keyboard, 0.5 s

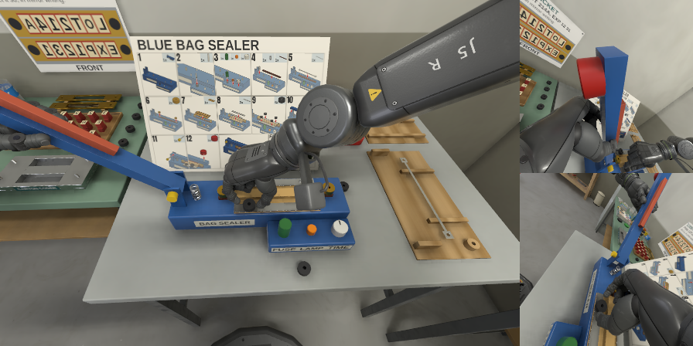R -16 356 226, -1 100 0, -98 -1 20, 17, tips 15 24 124, 15 70 126, 6 43 74, -10 40 66, -21 39 59. L -291 204 246, 98 17 4, 4 0 -100, 16, tips 15 -25 124, 15 -66 126, 6 -45 62, -10 -43 55, -22 -41 51. Base. Head -4 40. Camera 446, 1 77 64, 100 -1 0

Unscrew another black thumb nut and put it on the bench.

R> f2 w1 x2 thumb 1 2 0 index 0 -3 0 L> x15
